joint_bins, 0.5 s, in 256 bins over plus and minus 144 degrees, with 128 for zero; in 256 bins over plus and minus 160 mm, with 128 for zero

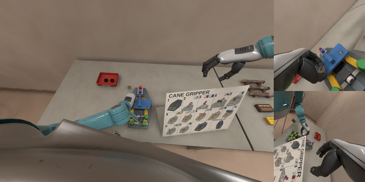R joints 86 57 -74 100 110 -70 -39, 463 -210 1112, 1 0 -100, 19 98 0, 44, tips 15 17 124, 24 76 125, 7 76 125. L joints 6 27 -52 126 -22 -84 62, 352 120 870, 14 2 -99, -99 -10 -14, 23, tips 15 -26 124, 24 -64 126, 6 -64 125. Torso joints 382. Base. Head 16 57. Camera 111 19 1425, 52 15 -84, 27 -96 0

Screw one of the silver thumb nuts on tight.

128 128 128 128 128 128 128 116 128 128 128 128 128 128 128 128 128 149 149 115 123 173 166 90 19 129 123 126 128 130 127 128 130 127 129 128 128 128 128 128
